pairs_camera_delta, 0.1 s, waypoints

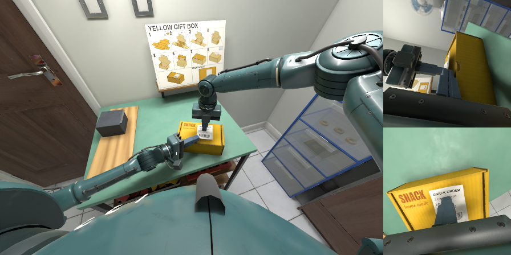R 59 2 582, -1 68 73, 99 9 -7, 0. L 18 47 543, 83 -33 44, -8 72 69, 0. Base. Head 6 47. Camera 1281, 0 -68 -73

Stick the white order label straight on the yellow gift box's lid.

R: position x=+0 y=+4 z=+4 rotation rx=+0.2 ry=-0.3 rz=-0.2 | L: position x=+0 y=+0 z=+1 rotation rx=+0.2 ry=-0.1 rz=+0.1 grip=+10 | base forward=+0 left=+0 turn_left=+0.0 | head pan=-0.2 tilt=+0.0
